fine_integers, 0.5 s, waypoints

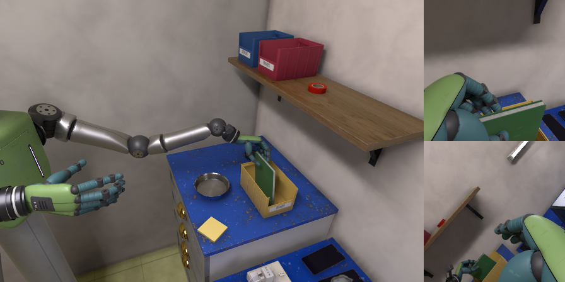R 466 -115 435, 36 93 -11, 93 -36 1, 96, tips 15 -12 123, 21 106 124, 4 106 125, -13 107 122, -28 104 102. L 861 310 189, 48 -43 -76, -84 -46 -27, 24, tips 15 -28 123, 21 -67 125, 4 -68 125, -12 -67 122, -28 -70 110. Camera 773 -518 800, -11 83 -54, 99 14 1
46630,-11457,43526,-15661,-10845,-14162,9600,1492,-1201,12307,2112,10563,12425,393,10632,12533,-1256,10667,12163,-2816,10434,10224,86103,30998,18869,23858,-15730,10395,2430,1541,-2818,12346,2087,-6659,12493,384,-6837,12469,-1235,-6733,12170,-2751,-7012,10952

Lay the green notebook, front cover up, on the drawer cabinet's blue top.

46629,-11460,43525,-15664,-10843,-14163,9600,1492,-1200,12307,2113,10562,12425,393,10631,12533,-1256,10666,12164,-2816,10434,10224,85285,30549,18744,23307,-16508,10348,2445,1472,-2707,12443,2088,-6556,12491,404,-6708,12469,-1238,-6781,12172,-2746,-6973,10951
